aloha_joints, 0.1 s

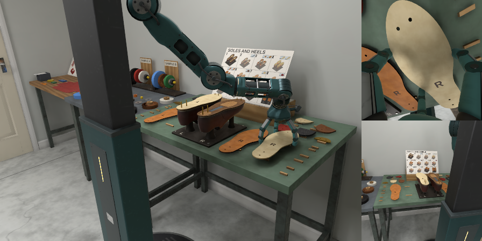R joints 45 36 48 40 -77 95, 481 -305 43, 0 0 -100, -84 -54 0, 132, tips 0 -75 153, 66 38 152, -63 37 153. Torso joints 780. Base. Camera -530 -833 553, 62 70 -35, 73 -68 -6
[0.789, 0.624, 0.835, 0.702, -1.350, 1.665, 0.90, 0.000, -0.075, 0.153, 0.066, 0.038, 0.152, -0.063, 0.037, 0.153, 0.780, 0.000, 0.000, 0.000]

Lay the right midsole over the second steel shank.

[0.789, 0.610, 0.909, 0.693, -1.399, 1.707, 0.80, 0.000, -0.071, 0.154, 0.056, 0.032, 0.154, -0.056, 0.032, 0.154, 0.780, 0.000, 0.000, 0.000]
